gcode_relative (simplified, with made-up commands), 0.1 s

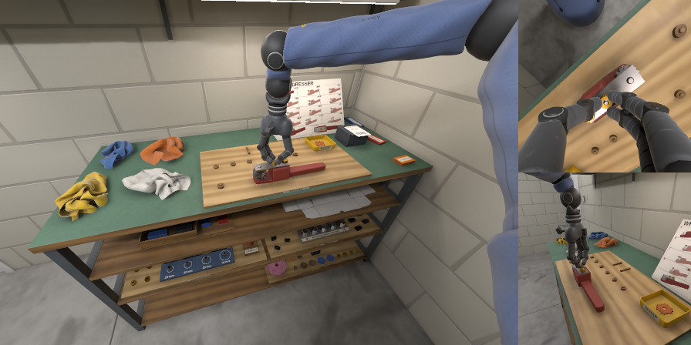R 757 -148 106, 1 0 -100, 57 82 0, 7, tips 0 -16 176, 15 14 177, -15 15 177. Camera 142 -15 512, 79 -9 -60, -12 -99 0

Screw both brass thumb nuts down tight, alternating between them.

G91 G1 X-0.6 Y0.4 Z0.4 A-0.4 B0.1 C-9.6 S0.0
